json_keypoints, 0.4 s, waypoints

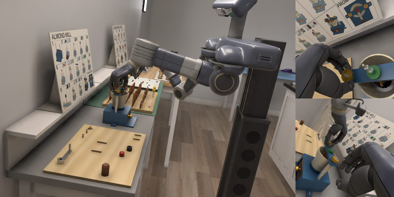R 471 -283 216, 22 48 -85, 31 79 53, 20, tips 15 30 124, 21 64 125, 4 64 125, -12 65 122, -28 67 109. L 516 -62 179, 0 0 -100, -94 -35 0, 19, tips 16 -28 124, 24 -63 125, 6 -62 125, -9 -41 58, -21 -40 52. Base. Camera 272 1210 549, 7 -95 -29, -99 -11 13
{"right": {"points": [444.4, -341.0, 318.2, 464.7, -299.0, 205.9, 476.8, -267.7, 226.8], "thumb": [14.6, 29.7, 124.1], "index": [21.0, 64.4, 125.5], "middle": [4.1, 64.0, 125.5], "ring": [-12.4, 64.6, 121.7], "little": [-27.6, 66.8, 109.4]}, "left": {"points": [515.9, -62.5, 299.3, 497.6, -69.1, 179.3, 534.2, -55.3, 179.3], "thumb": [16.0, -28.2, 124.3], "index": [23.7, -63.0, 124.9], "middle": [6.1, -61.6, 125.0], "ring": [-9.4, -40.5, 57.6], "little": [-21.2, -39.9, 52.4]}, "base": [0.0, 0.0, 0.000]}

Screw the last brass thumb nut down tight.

{"right": {"points": [444.6, -340.2, 318.4, 464.9, -298.5, 206.0, 477.0, -266.9, 226.9], "thumb": [14.7, 29.4, 124.2], "index": [21.0, 64.4, 124.7], "middle": [4.1, 64.8, 124.7], "ring": [-12.4, 64.6, 121.8], "little": [-27.6, 67.4, 109.2]}, "left": {"points": [516.6, -61.9, 298.6, 505.2, -62.3, 178.6, 527.8, -61.7, 178.6], "thumb": [17.3, -60.1, 111.4], "index": [21.4, -48.4, 119.4], "middle": [5.0, -47.7, 118.9], "ring": [-10.4, -41.7, 56.2], "little": [-21.3, -41.4, 50.8]}, "base": [-0.2, 0.0, 0.000]}
